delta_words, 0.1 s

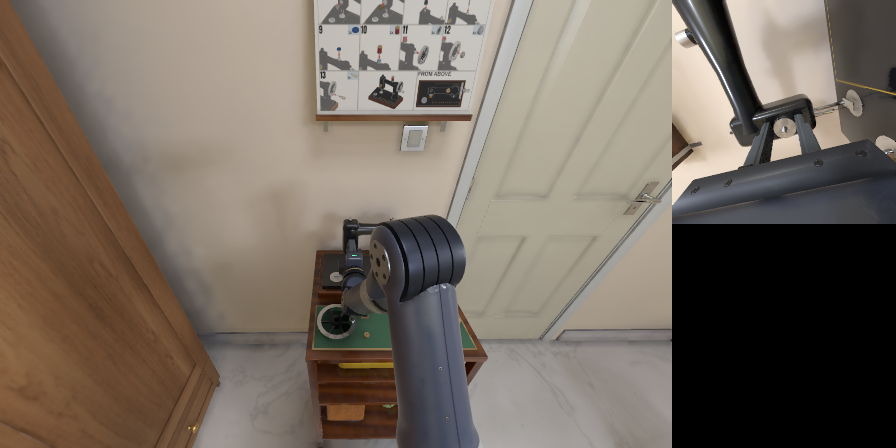R 54 479 611, 0 0 100, 0 100 0, 33. Base. Head 0 32. Camera 644, 0 53 85, 100 0 0

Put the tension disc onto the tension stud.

R left 1 away 1 tipaway 0 open 7 B500500500
